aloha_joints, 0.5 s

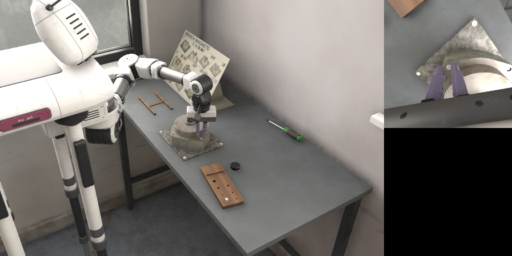R joints -53 100 78 125 75 94 47, 617 -69 87, 0 0 -100, -86 50 0, 13. Torso joints 578. Base. Camera -118 -1211 1065, 42 70 -57, 85 -52 0
[-0.930, 1.741, 1.364, 2.178, 1.316, 1.645, 0.822, 0.12, 0.578, 0.000, 0.000, 0.000]

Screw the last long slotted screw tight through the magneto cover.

[-0.805, 1.838, 1.292, 2.128, 1.198, 1.662, 0.578, 0.12, 0.578, 0.000, 0.000, 0.000]
